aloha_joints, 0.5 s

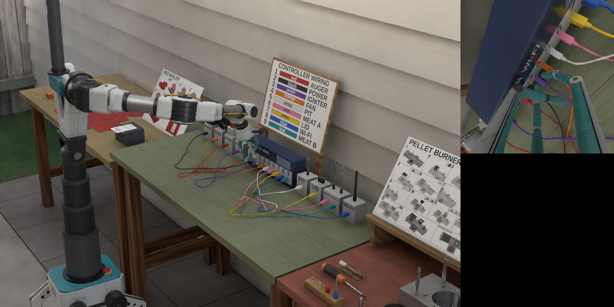R joints 87 48 -103 68 -95 51 18, 735 -317 52, 41 3 -91, -91 -8 -41, 46, tips 0 53 154, 16 7 201, -15 9 201. Torso joints 418. Base. Camera -788 -2753 1330, 45 80 -40, 87 -50 0
[1.518, 0.841, -1.794, 1.187, -1.650, 0.896, 0.322, 0.26, 0.000, 0.053, 0.154, 0.016, 0.007, 0.201, -0.015, 0.009, 0.201, 0.418, 0.000, 0.000, 0.000]

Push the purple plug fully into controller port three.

[1.519, 0.853, -1.796, 1.206, -1.657, 0.894, 0.331, 0.28, 0.000, 0.053, 0.154, 0.017, 0.010, 0.200, -0.016, 0.010, 0.200, 0.418, 0.000, 0.000, 0.000]
